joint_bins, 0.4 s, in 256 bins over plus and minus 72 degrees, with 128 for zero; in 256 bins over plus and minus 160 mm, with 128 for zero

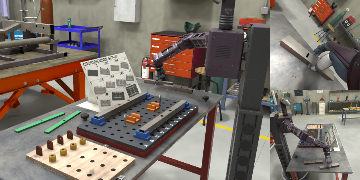R joints 80 57 -120 60 64 -63 115, 479 -537 11, 0 0 -100, -4 -100 0, 29, tips 13 18 104, 20 60 105, 5 59 106, -8 33 56, -18 33 50. Torso joints 695. Base. Camera 43 1466 588, 28 -91 -31, -95 -30 3

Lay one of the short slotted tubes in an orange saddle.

128 128 128 128 128 128 128 33 129 139 125 127 123 127 128 122 125 128 128 126 128 128 127 128 128 128 128
